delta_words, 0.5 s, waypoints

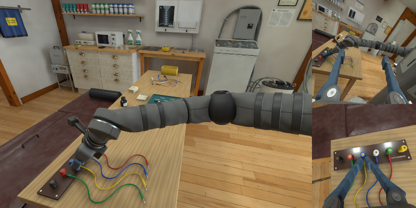R -265 457 371, -56 82 14, 24 0 97, 4. L -133 185 49, 38 7 92, 89 -28 -35, 124. Camera 484, 1 48 88, 100 -3 0

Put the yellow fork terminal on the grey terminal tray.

R right 26 up 8 near 6 tipaway 0 close 3
